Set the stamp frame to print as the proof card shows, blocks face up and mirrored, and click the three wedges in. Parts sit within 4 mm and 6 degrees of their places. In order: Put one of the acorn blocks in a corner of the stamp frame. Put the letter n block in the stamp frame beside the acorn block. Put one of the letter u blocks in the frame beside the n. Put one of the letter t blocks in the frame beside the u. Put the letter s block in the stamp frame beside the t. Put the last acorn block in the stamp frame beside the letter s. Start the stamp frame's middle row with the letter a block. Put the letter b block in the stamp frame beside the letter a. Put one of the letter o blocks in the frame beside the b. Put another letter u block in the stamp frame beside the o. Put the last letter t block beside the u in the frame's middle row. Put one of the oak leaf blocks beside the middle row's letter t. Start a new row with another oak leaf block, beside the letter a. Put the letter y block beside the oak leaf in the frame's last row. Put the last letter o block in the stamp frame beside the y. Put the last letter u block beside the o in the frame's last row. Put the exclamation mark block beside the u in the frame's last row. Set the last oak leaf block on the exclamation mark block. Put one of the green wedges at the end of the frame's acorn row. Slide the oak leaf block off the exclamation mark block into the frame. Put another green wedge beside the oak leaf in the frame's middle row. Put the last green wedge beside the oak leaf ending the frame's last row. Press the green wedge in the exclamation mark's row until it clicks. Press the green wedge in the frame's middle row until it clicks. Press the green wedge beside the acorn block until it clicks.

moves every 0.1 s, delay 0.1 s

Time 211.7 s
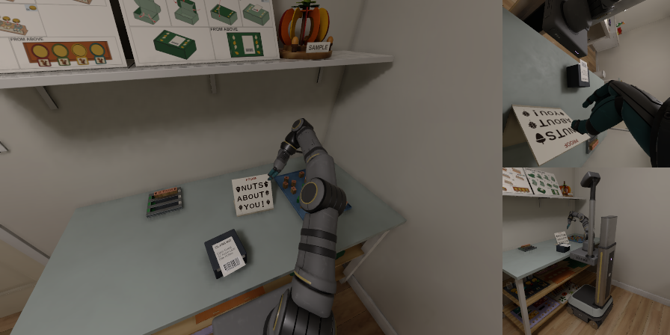C538 R519618385462590519455500411018t513518605i513561605m505536562e540584322

B500462501
B500471500
B500482500
B500492500
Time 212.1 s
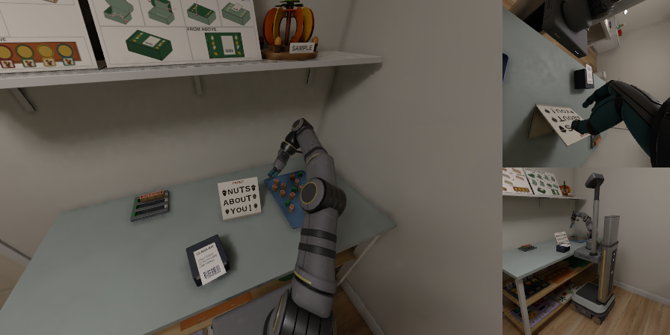C538 R519618385462590519455500411018t513518605i513561605m505536562e541584323

hold
B500499500
B500498500
B500497500
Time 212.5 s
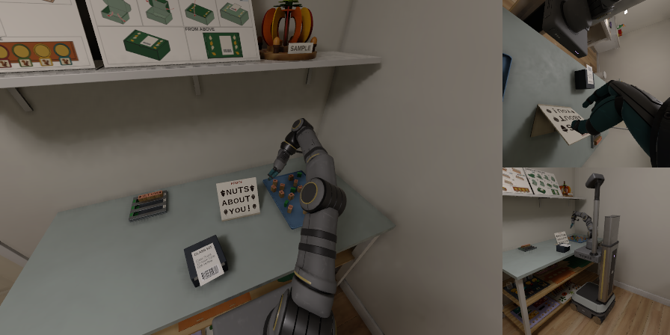C538 R519617385462590519455500411018t513518605i513561605m505536562e543584324

B500496500
B500494500
B500493500
B500493500
